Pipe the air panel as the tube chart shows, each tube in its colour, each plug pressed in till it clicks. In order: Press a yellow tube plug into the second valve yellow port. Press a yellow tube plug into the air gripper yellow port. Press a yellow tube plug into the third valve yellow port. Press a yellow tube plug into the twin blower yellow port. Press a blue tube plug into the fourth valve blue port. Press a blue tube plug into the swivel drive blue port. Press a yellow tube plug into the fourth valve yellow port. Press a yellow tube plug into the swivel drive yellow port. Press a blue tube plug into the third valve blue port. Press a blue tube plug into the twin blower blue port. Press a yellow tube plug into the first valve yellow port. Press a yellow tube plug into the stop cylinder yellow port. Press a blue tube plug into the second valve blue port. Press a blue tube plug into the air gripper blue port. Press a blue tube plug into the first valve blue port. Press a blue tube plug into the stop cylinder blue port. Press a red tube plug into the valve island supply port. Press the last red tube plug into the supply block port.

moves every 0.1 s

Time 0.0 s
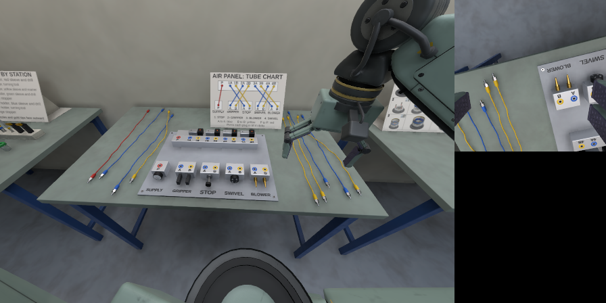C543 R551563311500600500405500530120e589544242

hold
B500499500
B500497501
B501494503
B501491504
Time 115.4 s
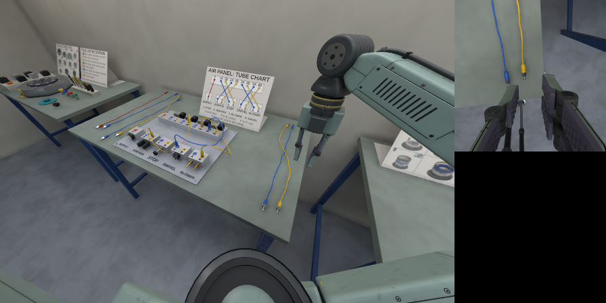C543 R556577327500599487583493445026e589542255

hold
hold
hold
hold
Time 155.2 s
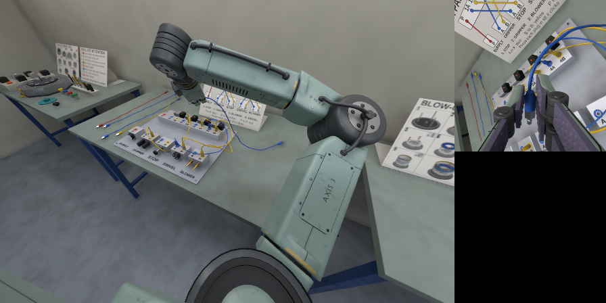C543 R473560384505567574542565437012e554541314

R477528554513494462500e449504533
R477529553510495463500e446509530
R477528552508497462500e441510527
R477530552506498462500
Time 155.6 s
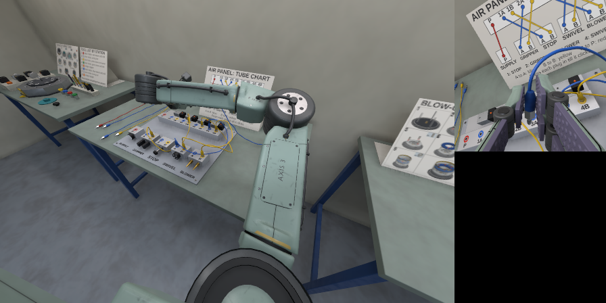C543 R463572407532546583576541449012e530545327

R478531549505500462500
R481534545503501466500
R485538533502501474500
R491541522501501482500
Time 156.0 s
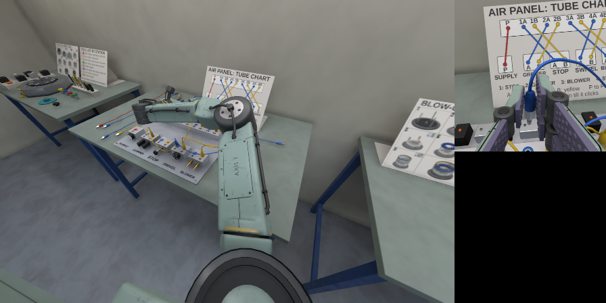C543 R455586425550523584585504448012e504554334

R496541511501500490500
R500539504e491520504
R501534502
R501524501
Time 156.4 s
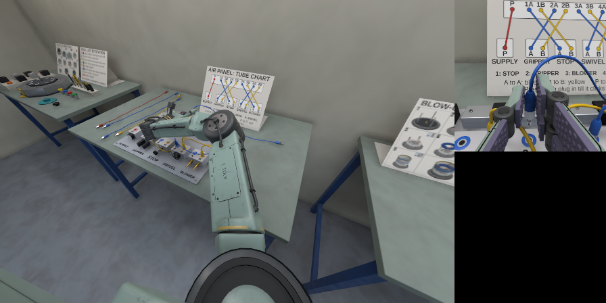C543 R454601428551517584586498448012e498563336

R501516501
R501509501
hold
R500501500
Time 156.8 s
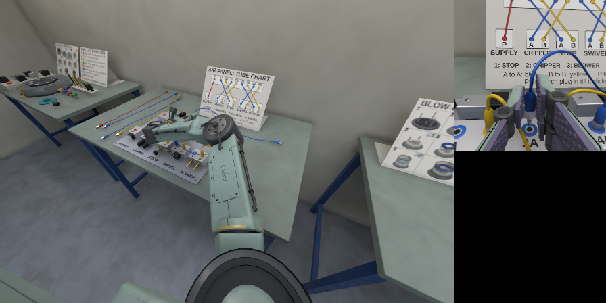C543 R454606429551517584586497448012e498566336

hold
hold
R500502500
R501504500
R501505501
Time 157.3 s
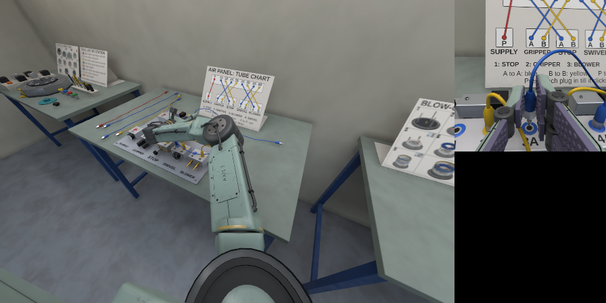C543 R454607429551517584586497448012e498566336

R500506501
R500506500
R500506499
R500506500
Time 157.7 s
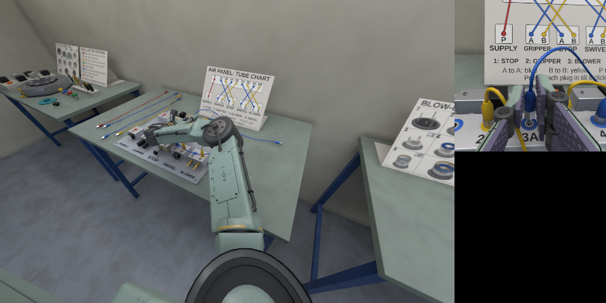C543 R455609429551517584586497448012e498568336

R500507500
R500508500
R500509500499500500500
R500509500
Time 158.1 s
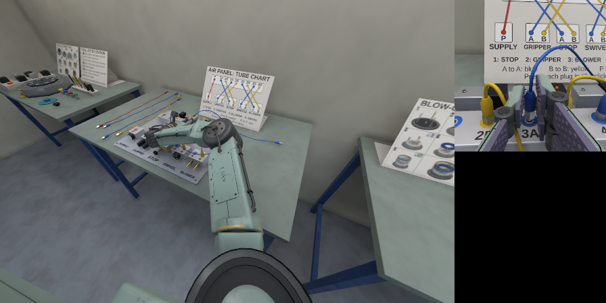C543 R454611429551516584585498448012e497569337

R500511500
R500513501
R500515501
R500515501
